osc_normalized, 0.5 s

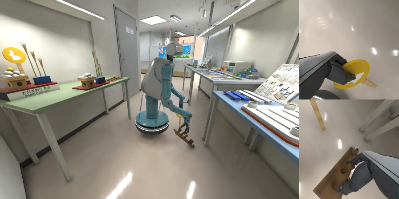R 383 -231 243, -59 -23 -77, 73 27 -63, 78, tips 15 4 125, 21 97 127, 4 95 126. L 399 198 255, -2 -66 -75, 13 -75 65, 3, tips 16 -38 124, 21 -57 125, 4 -57 125. Base. Camera 224 -1296 1036, -18 91 -37, 98 19 -1

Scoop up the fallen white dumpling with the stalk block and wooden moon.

[0.033, 0.008, -0.001, 0.000, 0.000, 0.000, -0.31, 0.000, 0.000, 0.000, 0.000, 0.000, 0.000, 0.000, 0.000, 0.000, 0.000, 0.000, 0.000, 0.000, 0.000, 0.000, 1.00, 0.000, 0.000, 0.000, 0.000, 0.000, 0.000, 0.000, 0.000, 0.000, 0.000, 0.000, 0.000]
